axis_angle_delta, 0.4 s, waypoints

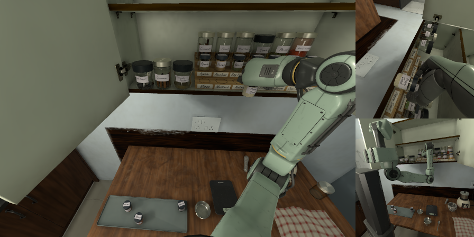R 654 -33 814, 91 -2 -42, 3 100 2, 25, tips 20 26 148, 21 86 150, 8 54 76, -14 52 68. Base. Head 24 38. Camera 109 35 1004, 72 32 -62, 40 -92 0

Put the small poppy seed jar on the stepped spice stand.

position: 7.0 -2.2 4.8; rotation: -0.33 0.21 -0.92 2.4; gripper: 1.0; thumb: 0.2 2.5 -0.6; index: 0.3 -2.4 -0.6; middle: 0.0 0.0 0.0; ring: 0.0 -0.1 0.0
base: 0.0 0.0 0.0
